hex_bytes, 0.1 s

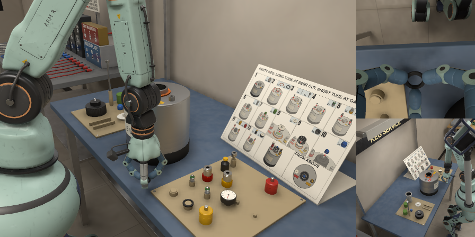R -89 533 705, 0 100 1, -6 -1 100, 23, tips 0 -21 132, 17 9 132, -17 9 132. Base. Camera 556, 0 43 90, 100 -1 0

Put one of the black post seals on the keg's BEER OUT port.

8008077D6800800800F13800800800800800800800800800800800800
